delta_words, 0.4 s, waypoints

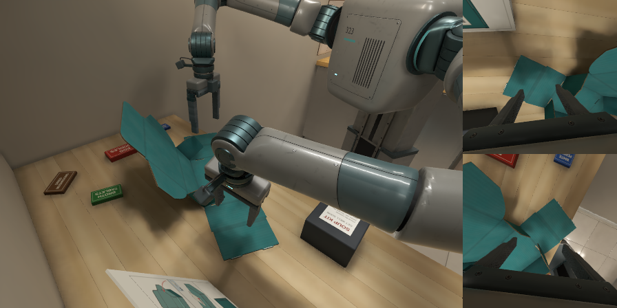R -84 395 765, 1 100 -1, 50 0 87, 121. L 18 446 394, 1 95 30, -83 -16 54, 84. Base. Camera 1405, 1 57 82, 100 -2 0

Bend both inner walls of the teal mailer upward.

R left 11 down 22 away 31 ccw 20 open 3 L right 13 down 3 near 5 tipnear 8 cw 19 tipleft 3 open 21 B500500500
